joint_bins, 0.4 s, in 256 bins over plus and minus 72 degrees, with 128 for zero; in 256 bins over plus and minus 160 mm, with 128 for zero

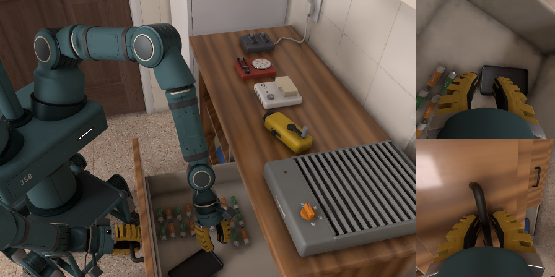R joints 19 67 2 123 130 62 62, 501 -63 100, 66 67 -34, -24 -24 -94, 22. L joints -2 68 -3 86 38 1 116, 671 55 75, 42 -29 -86, -41 -90 11, 27. Torso joints 13. Camera 936 -396 944, -39 62 -68, 85 53 0

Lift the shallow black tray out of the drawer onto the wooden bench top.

128 128 128 128 128 128 128 58 129 140 128 115 129 129 127 74 128
